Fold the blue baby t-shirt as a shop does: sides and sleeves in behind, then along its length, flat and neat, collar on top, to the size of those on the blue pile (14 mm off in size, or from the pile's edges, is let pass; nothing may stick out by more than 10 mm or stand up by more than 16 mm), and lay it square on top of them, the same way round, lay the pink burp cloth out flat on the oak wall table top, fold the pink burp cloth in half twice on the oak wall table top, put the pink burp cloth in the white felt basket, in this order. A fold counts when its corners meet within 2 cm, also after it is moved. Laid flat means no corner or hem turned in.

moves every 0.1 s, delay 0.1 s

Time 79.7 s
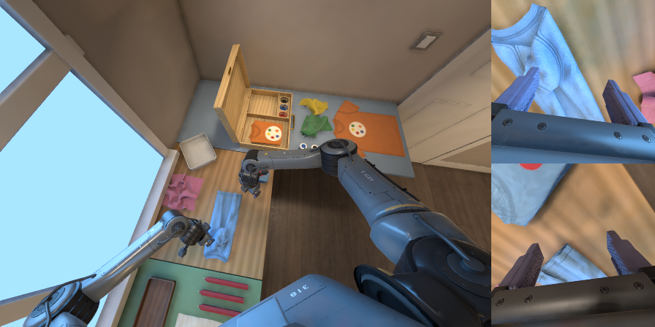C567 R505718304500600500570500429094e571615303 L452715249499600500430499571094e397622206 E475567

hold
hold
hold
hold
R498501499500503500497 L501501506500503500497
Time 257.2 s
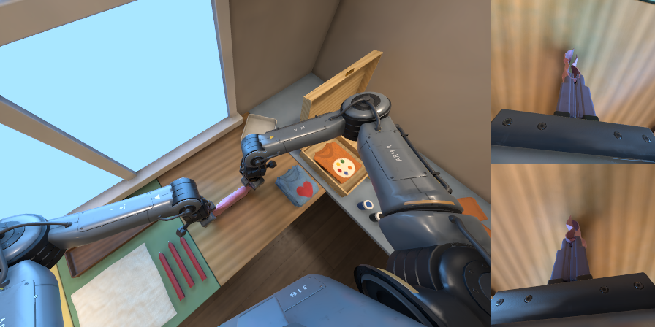C567 R505679305497600504561505421002e572581319 L461679270497600504439495579002e399580246 E475567

R510511488503501503500 L509511489504500503500
R509512488504500503500 L509512489504500503500
R509513488504500503500 L510513488504501503500
R510514488504500503500 L509514488504500503500
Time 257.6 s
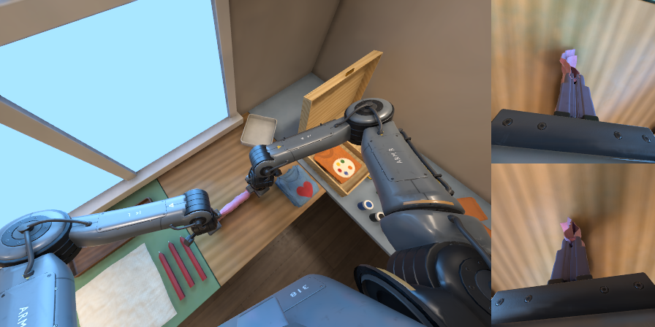C567 R509684299492599509561512422002e577585317 L465684265492599509439488578002e404585248 E475567

R509515488504500503500 L509515487504500503500
R509516488504500503500 L509516488504500503500e516513506
R509516488504500503500 L509516488504500503500e518514506
R509516488504500504500 L510516489504500503500e519515506
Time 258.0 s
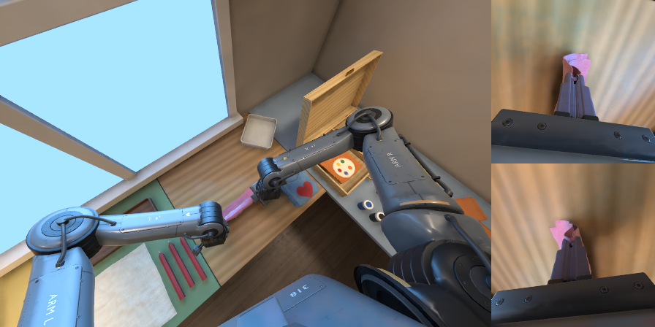C567 R514692293488598516560520423002e582591315 L469692259487598516440479577002e412593252 E475567

R509516488505500504500 L509516488505500503500
R509515489505500504500 L509515488505500504500
R508515489505500504500 L508515489505500504500
R508514490505500504500e509507495 L508514491504500504500e527511507
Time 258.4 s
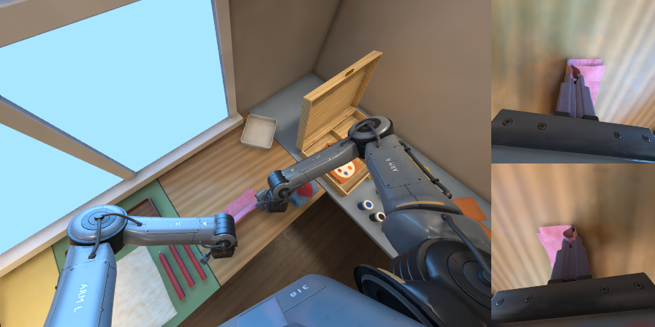C567 R519701285482596523558529424002e590599307 L474701251483596523442471576002e423603250 E475567

R507513490504500504500e507505496 L507513490504500504500e531506510
R508511490503500503500e511508493 L507511490504500503500e529507507
R508509490503500503500e514509491 L508509489503500502500e527507505
R507507490503500502500e511507493 L508507490502500502500e527505505
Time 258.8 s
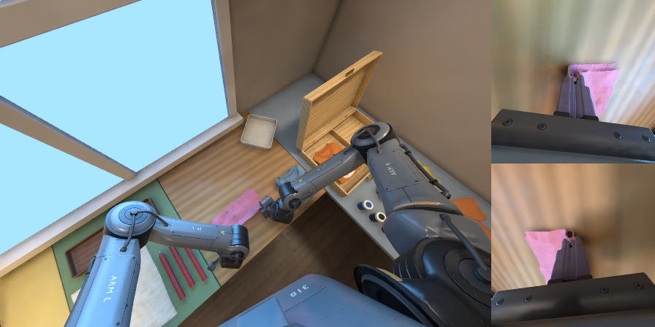C567 R522706281478594528557535425002e593601305 L477706247478593528443464574002e433605253 E475567

R507505491503500502500e506505495 L507506492502500502500e524505503
R505504492e504504497 L505505493502500502500e519507500
R505503493501500501500e503503498 L505503493
R503502496501500501500e501502499 L503501496501500501500
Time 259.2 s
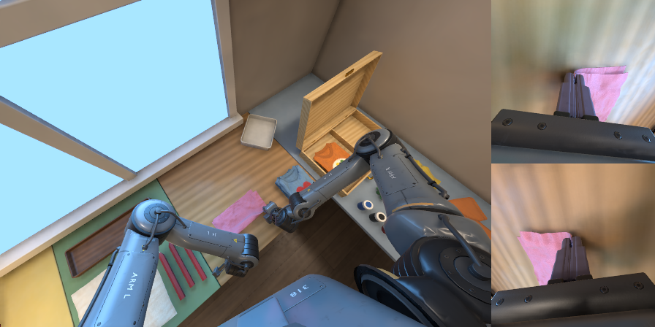C567 R525709276476592532555540427002e596604303 L481709242476592532445460573002e444609254 E475567

hold
hold
hold
hold
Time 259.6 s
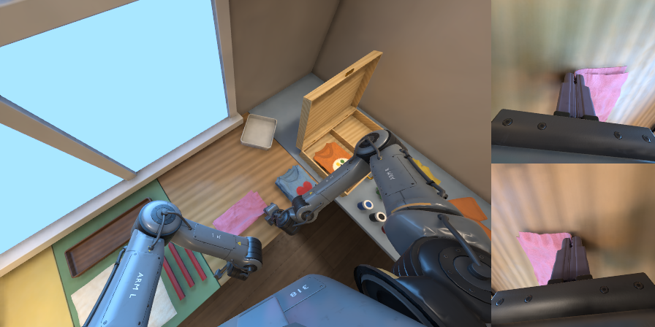C567 R526709276475591532555541427002e596604303 L481709242475591532445459573002e445609254 E475567

R499499501500500500524 L499500501500500500524
R497498503e507502496 L497499503
R496498504e509504494 L496498504
R497498505e508503495 L497498504
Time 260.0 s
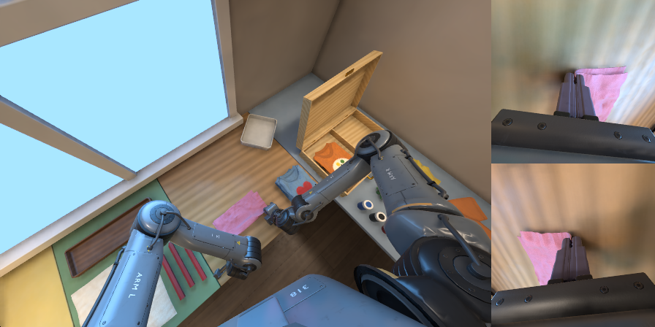C567 R525708276475591532555541427002e598605302 L481708242475591532445459573002e444609254 E475567

R497498504 L498498504
R499498502 L499498502
R502497496 L502497496
R506496492e508500496 L506496492e513498503
